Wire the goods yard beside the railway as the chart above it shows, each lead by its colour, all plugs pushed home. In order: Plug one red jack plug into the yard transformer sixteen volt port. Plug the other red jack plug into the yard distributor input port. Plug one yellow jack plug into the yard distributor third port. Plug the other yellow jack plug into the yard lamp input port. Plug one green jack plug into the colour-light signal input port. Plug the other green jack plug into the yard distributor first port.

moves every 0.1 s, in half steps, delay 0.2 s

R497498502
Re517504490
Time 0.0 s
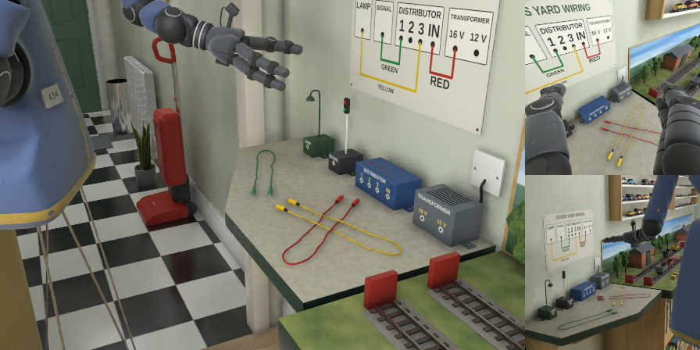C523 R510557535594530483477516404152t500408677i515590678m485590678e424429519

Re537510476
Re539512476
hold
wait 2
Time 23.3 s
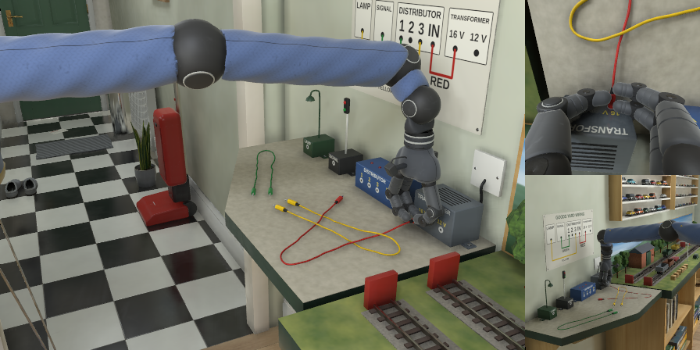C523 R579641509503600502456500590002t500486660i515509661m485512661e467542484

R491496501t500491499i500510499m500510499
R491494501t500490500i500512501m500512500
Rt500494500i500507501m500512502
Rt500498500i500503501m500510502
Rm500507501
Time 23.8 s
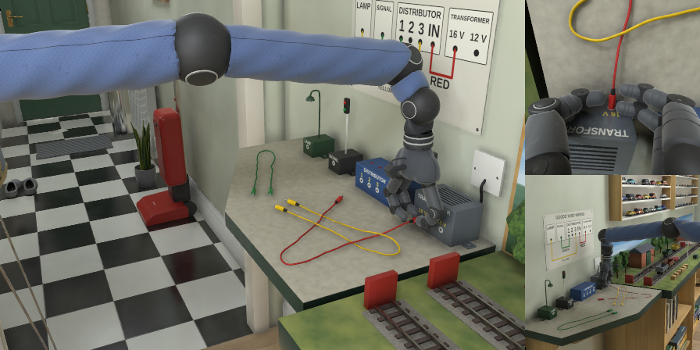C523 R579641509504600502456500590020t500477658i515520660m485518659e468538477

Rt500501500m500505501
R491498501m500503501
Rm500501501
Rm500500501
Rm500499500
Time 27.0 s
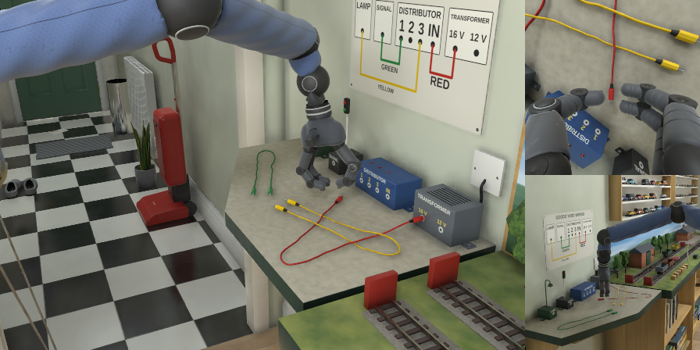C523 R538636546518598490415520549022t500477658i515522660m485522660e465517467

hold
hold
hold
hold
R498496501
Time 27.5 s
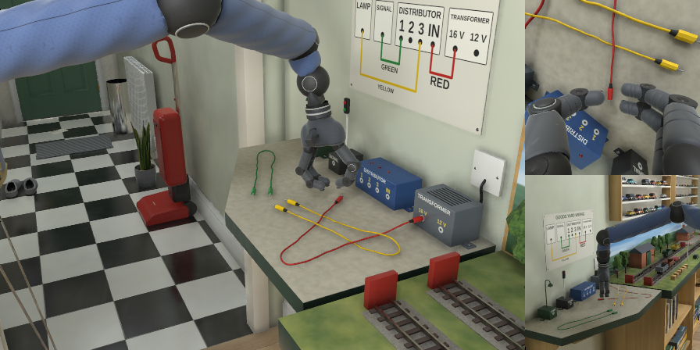C523 R538636547518598490415520549022t500477658i515522660m485522660e465517469

hold
hold
R501496502
R504496502
hold
hold
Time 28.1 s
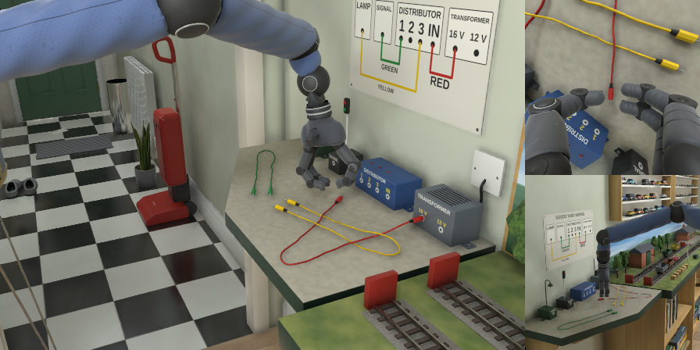C523 R538636546518598490415520549022t500477658i515522660m485522660e465517469

hold
R500512500
R504530500
R506538499
R506534499
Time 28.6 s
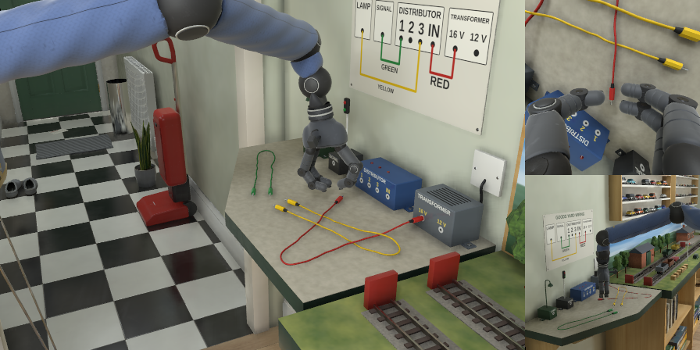C523 R539638546518598490415520549022t500477658i515522660m485522660e465518469

R503526498
R501518497
R497508499
hold
hold
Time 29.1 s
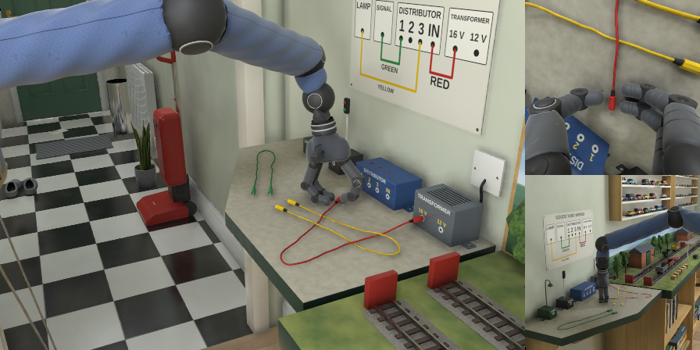C523 R541646546518598490415520549022t500477658i515522660m485522660e467524470

R498500501
Ri500501500
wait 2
Rt500505500i500496500m500495500
hold
Ri500496500
Rt500503500i500496500m500496500
Rt500503500i500496500m500496500
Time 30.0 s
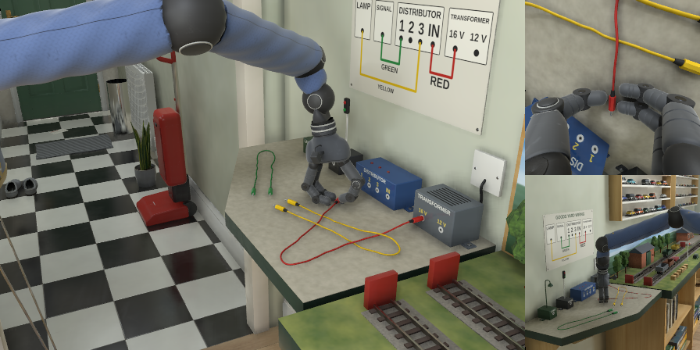C523 R541646546518598490415520549014t500481658i515518659m485517660e467524470

Rt500503500i500496501m500496501
Rt500504500i500496501m500496501
Rt500504500i500496500m500495500
Rt500499500i500495500m500499500
Ri500495500
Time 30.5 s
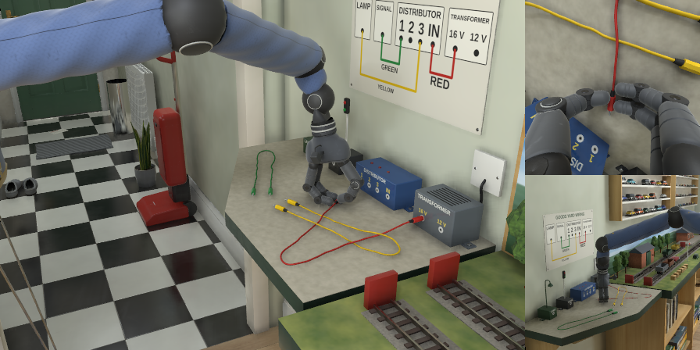C523 R541646546518598490415520549005t500485659i515512660m485512661e467524470

Rt500504498i500497499m500496498
Ri500499498
hold
Rm500496498
Rt500505497i500498499m500495498
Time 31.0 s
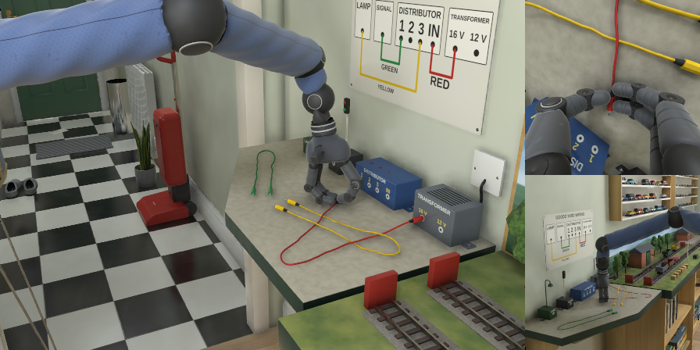C523 R541646546518598490415520549002t500485659i515509660m485512660e467524470

Ri500497499
hold
Rt500506496i500497498m500494497
hold
R497498502t500507496i500496498m500493497
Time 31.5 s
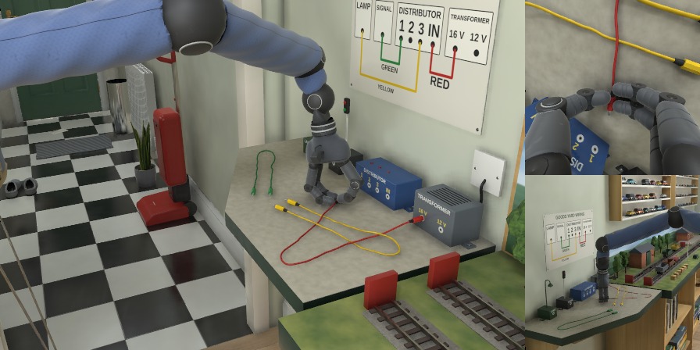C523 R541646546518598490415520549002t500486659i515509660m485512661e467524470

hold
R497500502t500508495i500495497m500492496
hold
Rt500509495i500495497m500491496
R497496502
R495484503t500510494i500494496m500491495
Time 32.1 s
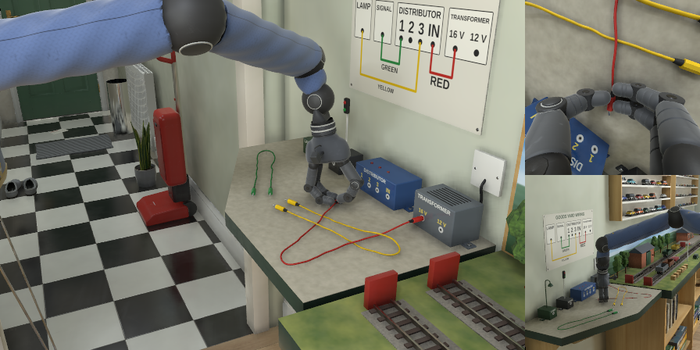C523 R541646546518598490415520549002t500486659i515509660m485511660e467524470

R492470502
R496458498508506493500t500511494i500493496m500489495
R501452490516512488500t500512493m500489494e498480431
R510452478527518483500t500511494m500490495e498486401
R518458473532526483500
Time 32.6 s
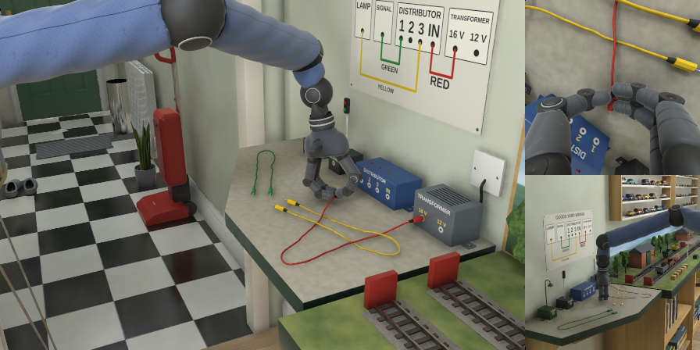C523 R540641546519598492417521551001t500486659i515508659m485512661e466521466

R525474464529536490500
R532486464523540500500t500512493i500492496m500488494
R534504468514540515500t500513492i500491495m500487493
R532516471505536527500t500514491
R532522483498528532500m500486493
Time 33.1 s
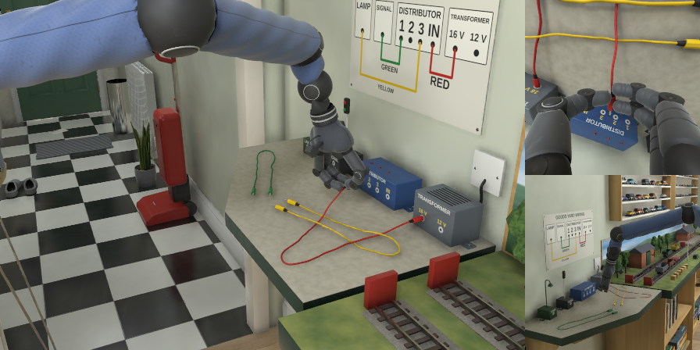C523 R546632538530595508436514576001t500487659i515508660m485512661e465521443

R532524490496522528500t500513492i500492495m500487493
R527518502496512516500t500512493i500493496m500488494
R524512509t500511493m500489494
R514502508i500494496
hold
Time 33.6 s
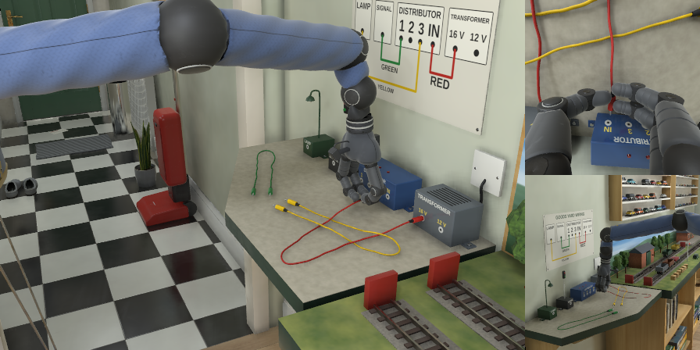C523 R554639533508600504455500589001t500487659i515508660m485512661e468530459

hold
hold
R497498502500502500500
hold
hold
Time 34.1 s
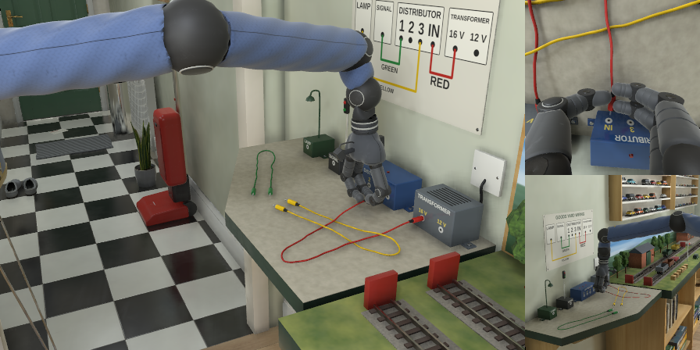C523 R557640534508600503455501589001t500487659i515508660m485512661e468531462

hold
R507498503
R515502505
R514502508498500501500
R511500510
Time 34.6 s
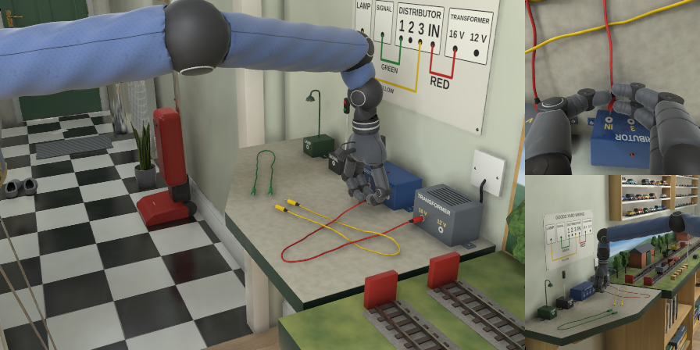C523 R558640535508600503455500589001t500487659i515508660m485512661e468531463

R508496509
R508496505
R507496503
R508496505
R509496507i500493496
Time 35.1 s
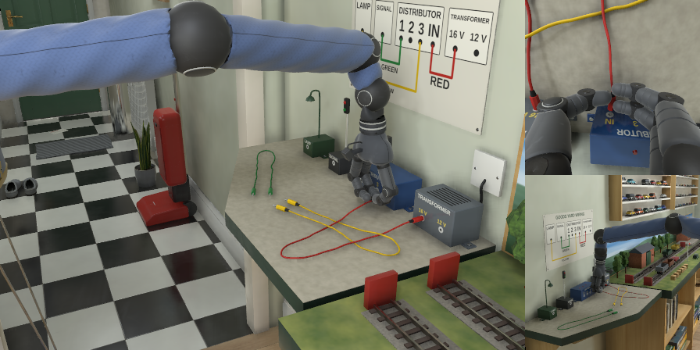C523 R562641536507600503455500589001t500487659i515508660m485512661e468533470

R512494509t500512492m500487493
R512496509t500514491i500491495m500486493
R515494510
R515496510
R513496511m500485492
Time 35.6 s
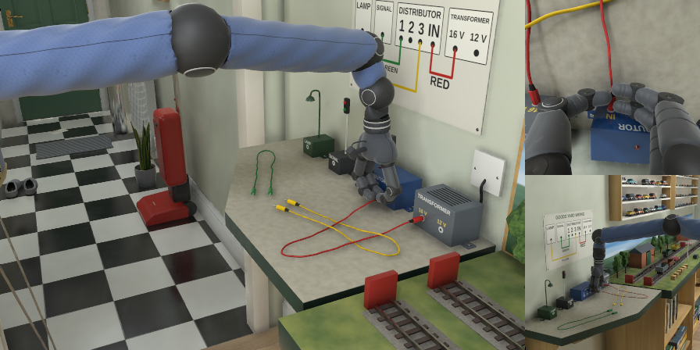C523 R565641537507600503455500589000t500487659i515507659m485512661e468534475

hold
hold
hold
R509496507t500512492i500493495m500488493
R502496503t500504496i500501498m500496496
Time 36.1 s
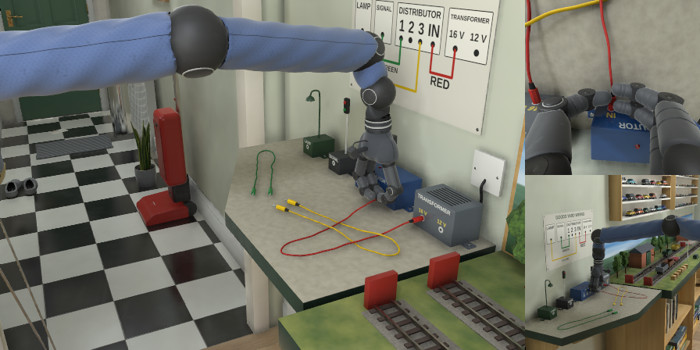C523 R565641537506600502456501590000t500487659i515508660m485512662e467536479

R499496503t500494499i500510500m500506498
R498496504t500490501i500514501m500509499
R498494504t500488502i500514502m500510500
Rt500494500i500512502m500506500
Ri500504501m500502500
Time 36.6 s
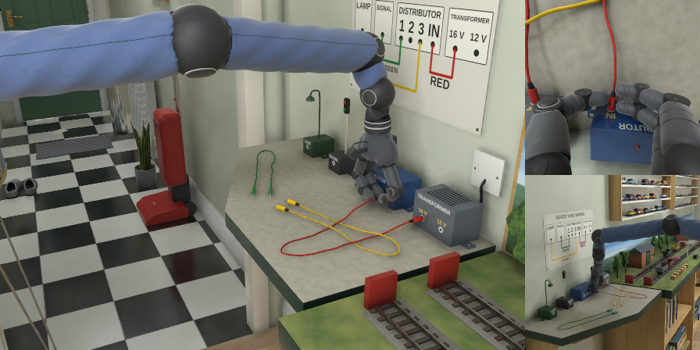C523 R565641537507600503455501589010t500482658i515513658m485516660e468535476

Ri500500501
Ri500498500
hold
hold
hold
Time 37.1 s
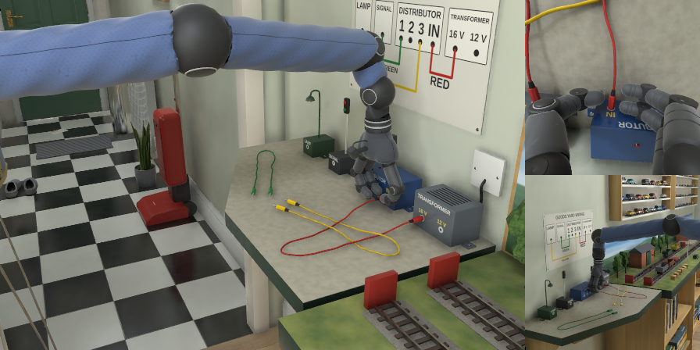C523 R565641537507600503455501589023t500476658i515522660m485522660e468534476

R487480498500498500500
R477464493502496499500
R467456492501484490500
R458458497503472482500
R453462503502462476500
R450468507501456471500
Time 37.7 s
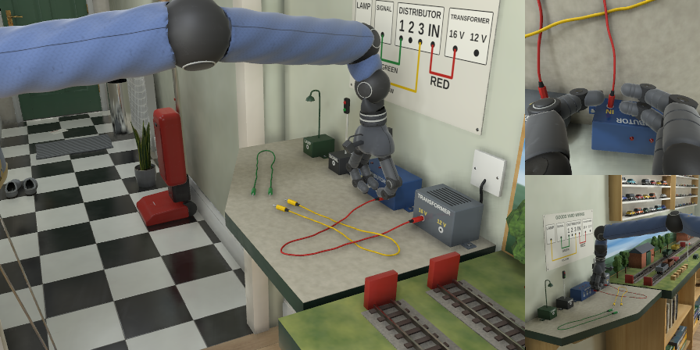C523 R562635536510599504451502587023t500476658i515522660m485522660e468529466

R450474509499452471500
R451478508496450474500e489486427
R451480508491450477500e490490445
R451486508489450481500e491486461
R451488508485448486500
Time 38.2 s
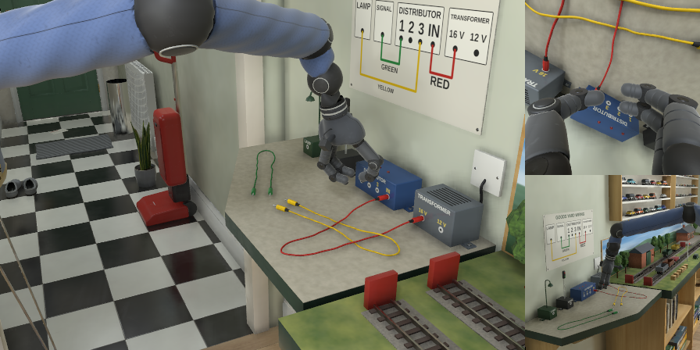C523 R550627538532594511422520560023t500476658i515522660m485522660e464519440

R450492507481448488500
R450496509481450492500
R451500508479450496500
R454504509476450503500
R455504511475450508500e499476533
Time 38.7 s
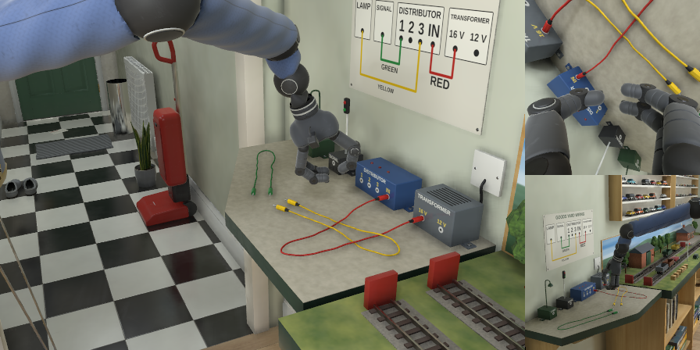C523 R537625540539591515408537514023t500476658i515522660m485522660e461513433

R457510510474452515500e501478544
R459512509475454520500e504486554
R463514508476456526500e505492562
R466516509478458530500e506498576
R468520510479462531500
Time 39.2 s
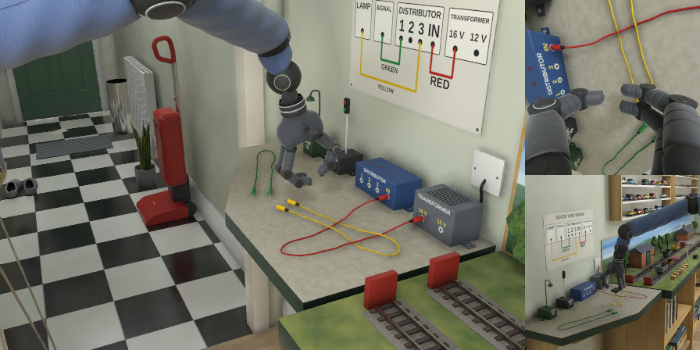C523 R525628542525596509411526463023t500476658i515522660m485522660e461506442

R470520509483464529500
R475520506488472523500
R483516503492484514500
R491510501495492508500
hold
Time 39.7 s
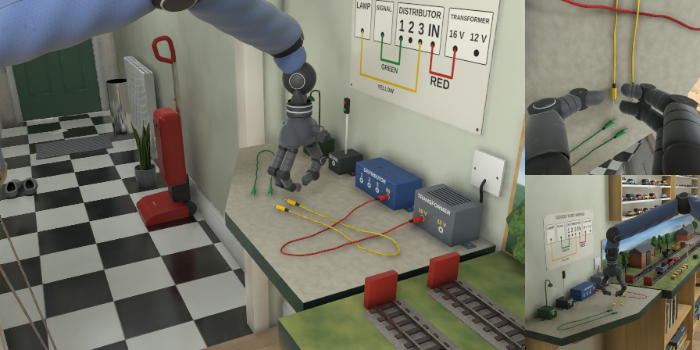C523 R517634544498600497427497432023t500476658i515522660m485522660e462506460

hold
hold
hold
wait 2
R498514501
R498530501
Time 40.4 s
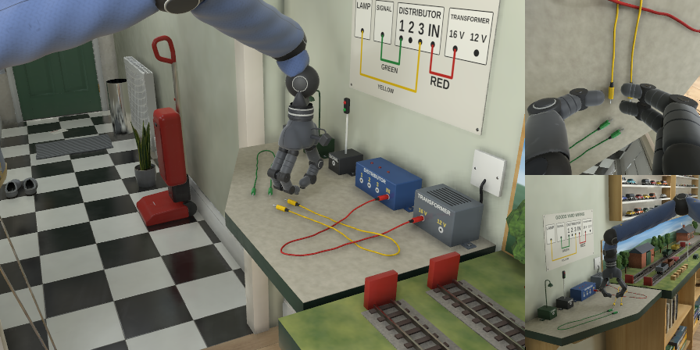C523 R516636544495600495430493429023t500476658i515522660m485522660e463507463

R498538501
R498534501
R496526500
R495518499
R496508500
